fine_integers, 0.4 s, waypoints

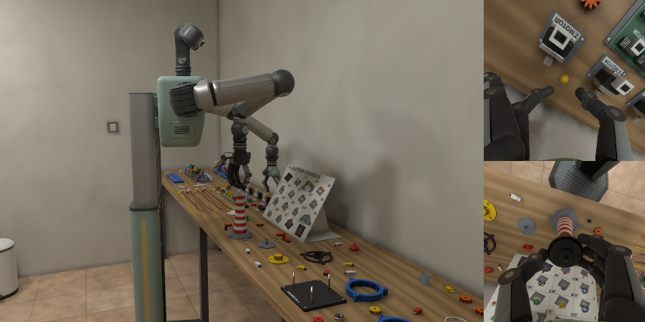R 284 7 238, -1 -1 -100, -57 82 0, 53, tips 0 -34 145, 23 29 146, 0 37 147, -23 30 146. L 525 581 67, 0 -1 -100, -72 70 0, 33, tips 0 27 145, 23 -99 132, 0 -24 146, -23 -102 129. Base. Camera 122 -1697 602, 10 98 -15, 99 -10 -1
28385,713,23839,9363,-29878,67,5343,0,-3435,14499,2303,2884,14598,0,3678,14670,-2303,3015,14604,52535,58073,6715,12209,-28886,99,3345,0,2686,14477,2303,-9911,13227,0,-2430,14643,-2303,-10222,12941,0,0,0

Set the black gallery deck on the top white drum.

28438,719,21952,9391,-29927,68,3808,0,-2152,14272,2303,2646,14506,0,2219,14392,-2303,2596,14532,52443,57976,2034,12214,-28912,93,1610,0,1704,14297,2303,-10041,13087,0,-1097,14316,-2303,-9932,13115,0,-4,1
